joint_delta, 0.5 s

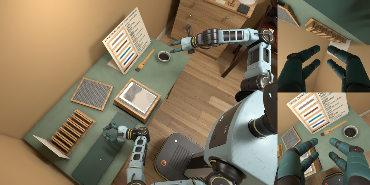R joints 111 80 -94 129 -111 75 -9, 503 -301 1172, 67 -4 -74, -38 -88 -29, 24, tips 18 -20 131, 19 20 131, -19 19 131, -19 -20 132. L joints 74 45 -115 105 -4 -83 49, 576 266 939, 85 39 -35, -50 81 -31, 15, tips 19 16 131, 19 -16 131, -19 -16 131, -19 16 131. Torso joints 763. Base. Camera 337 356 1853, 22 -40 -89, -83 -56 4

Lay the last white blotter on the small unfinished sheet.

R500499500500500501500501t500500500i500500500m500500500r500500500 L521586410344348655458499t500501500i500500500m500500500r500500500 B500500500
